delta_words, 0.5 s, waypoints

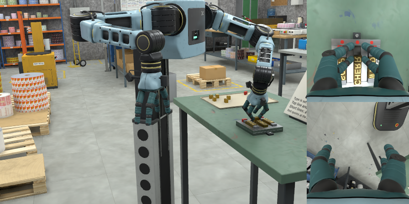R -13 299 999, 0 100 0, 46 0 89, 112, tips 19 -66 131, 19 66 131, -19 66 131, -19 -66 131. L 430 454 1452, 0 90 44, 96 -13 26, 14, tips 19 15 131, 19 -15 131, -19 -16 131, -19 16 131. Base. Camera 1369, -1 25 97, 100 4 0

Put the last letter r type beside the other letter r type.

R tipaway 0t500500500i500500500m500500500r500500500 L right 3 down 8 near 3 tipnear 2 tipleft 6 open 1t500500500i500500500m500512496r500488496 B500500500
